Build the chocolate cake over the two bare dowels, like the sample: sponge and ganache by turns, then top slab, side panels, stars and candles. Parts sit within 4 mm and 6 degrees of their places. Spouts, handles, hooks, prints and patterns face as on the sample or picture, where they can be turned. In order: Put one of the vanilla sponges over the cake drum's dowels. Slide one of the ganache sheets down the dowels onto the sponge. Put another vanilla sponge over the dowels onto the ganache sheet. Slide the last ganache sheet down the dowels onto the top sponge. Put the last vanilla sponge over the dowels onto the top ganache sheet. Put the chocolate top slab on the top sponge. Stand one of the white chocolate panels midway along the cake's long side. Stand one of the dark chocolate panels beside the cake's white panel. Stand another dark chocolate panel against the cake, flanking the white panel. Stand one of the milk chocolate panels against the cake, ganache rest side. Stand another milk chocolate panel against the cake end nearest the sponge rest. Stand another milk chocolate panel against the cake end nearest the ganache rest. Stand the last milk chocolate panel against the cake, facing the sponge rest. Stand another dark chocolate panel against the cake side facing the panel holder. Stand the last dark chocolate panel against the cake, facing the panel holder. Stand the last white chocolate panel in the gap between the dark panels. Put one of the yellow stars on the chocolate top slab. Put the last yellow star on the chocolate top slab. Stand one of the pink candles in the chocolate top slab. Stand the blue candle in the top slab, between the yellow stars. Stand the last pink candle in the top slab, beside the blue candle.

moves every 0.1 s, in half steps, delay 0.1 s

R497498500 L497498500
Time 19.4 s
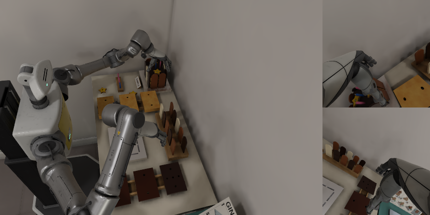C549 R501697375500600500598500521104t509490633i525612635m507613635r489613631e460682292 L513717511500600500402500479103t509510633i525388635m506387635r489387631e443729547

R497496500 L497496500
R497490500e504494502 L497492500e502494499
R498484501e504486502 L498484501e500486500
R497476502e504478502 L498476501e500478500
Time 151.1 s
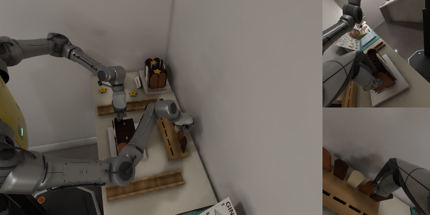C549 R546740423500600500597500525000t517543632i518559634m507548570r489545561e474695340 L462740438501600496474504597005t516465634i517434636m507453578r489456570e379677499

R498486497t503527487r500501499 L500496493m500500501
R498472497t503527487 L500494490
R498452497t503527487 L500484493
R494440495t503528487e518480497 L499474496
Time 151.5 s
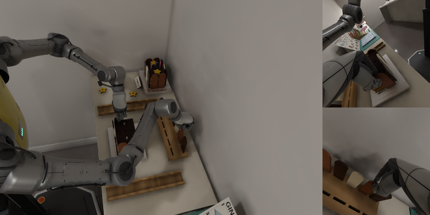C549 R546736423500600500597500525000t517543632i519559634m507549568r489547560e475694340 L462740437501600496474504597005t516465634i517434636m507453580r489457571e380676500

R486448490500492500500t503528487 L503458500
R475464486500482500500t503527487 L508450501500498500500t500502501i500498500
R466478480501472502500t503527487 L522458507500488500500i499498500
R459484477501466502500t503527487 L534470510500478500500t500502500
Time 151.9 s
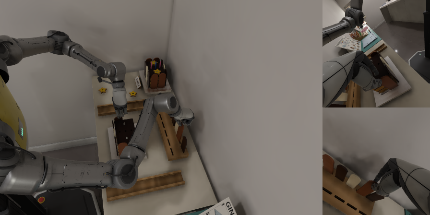C549 R542727421501600500594499534000t518543633i519559634m507549568r489547560e477695333 L464731438501600496473504596007t516466634i517433636m507453580r489457571e381672501

R454490473501464502500t503527487 L545480515501470502500
R453494475503464500500t503527487 L552484518503466500500i500499500
R453498475503462500500t503527487 L553490519502464499500
R452500473500462500500t503527487 L553492519502464499500
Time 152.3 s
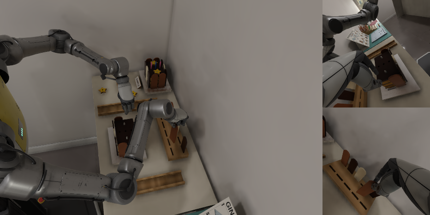C549 R533725417501600501582499557000t518543633i519559634m507549568r489547560e477698321 L474727442501600497452503588009t516467634i517432636m507453580r489457571e384672500

R452500473500464500500t504527487 L553494519500462500500
R453502475501464502500t504527487 L554494521500462500500
R453504475501462502500t504527487 L555496520502464499500
R453502475501462502500t504527487e506492449 L555498520502464499500
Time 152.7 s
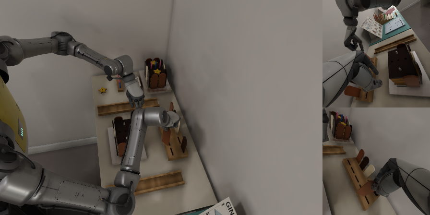C549 R523726412501600502564498577000t518543633i519559634m507549568r489547560e476700310 L485726447501600497430503572009t516467634i517432636m507453580r489457571e388674498

R452506473501462502500t504527487e506490449 L554498521503462500500
R453506472501462502500t504527487 L554498521503462500500
R454508473501462502500t504527487 L554500521502464499500
R454510473501464502500t504527487 L554500521502464499500
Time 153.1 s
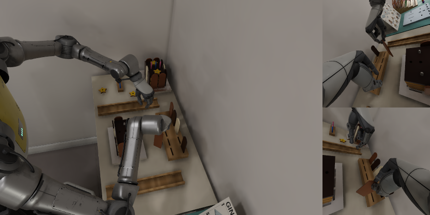C549 R513727406501600502540497591000t518543633i519559634m507549568r489547560e477698299 L498726451500600498414502550009t516467634i517432636m507453580r489457571e394677493

R452512477501464502500t504527487 L554502521502464499500
R453512479501462502500t504527487 L554502521503464498500
R450514481501462502500t504527487 L552502522504462499500
R449512487503464500500t504527487 L552504522503462500500
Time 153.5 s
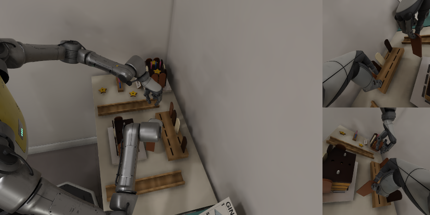C549 R504730402500600503514497599000t518543633i519559634m507549568r489547560e477696291 L509727456501600498403501526009t516467634i517432636m507453580r489457571e401680487

R449510490503464500500t504527487 L552506522502464499500e545506463
R450510491500464500500t504527487 L552506522502464499500e548502461
R451508493500466500500t504527487 L552508522503464500500
R452506495501470502500t504527487 L552508522503464500500
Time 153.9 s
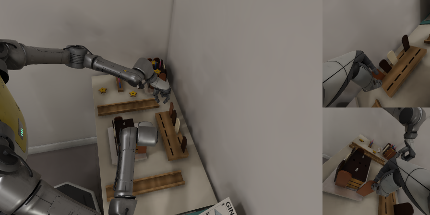C549 R493732399500600504488496599000t518543633i519559634m507549568r489547560e478694288 L521728461500600498400500499009t516467634i517432636m507453580r489457571e410681480

R459506497501480502500t504527487 L551506520502466499500
R469504497500490500500t504527487 L546506517503470498500
R480502499498496501500t504527487 L536504513503480498500
R492498499t504527487 L525504512
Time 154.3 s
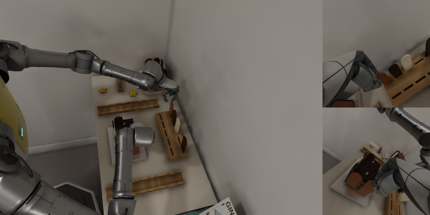C549 R486734399499600504475496597000t518543633i519559634m507549568r489547560e478694288 L532730465500600499403500477009t516467634i517432636m507453580r489457571e419680471

Rt504527487
Rt504527487 L501500502
Rt504527487
Rt504527487
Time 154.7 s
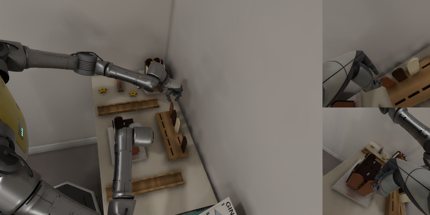C549 R485734399499600504475496597000t518543633i519559634m507549568r489547560e478694288 L535731467500600500403500475009t516467634i517432636m507453580r489457571e421679469

Rt504527487
Rt504527487
R497500502t504527487 L496498501
Rt504527487
Rt504527487
Rt505527487 L496498501
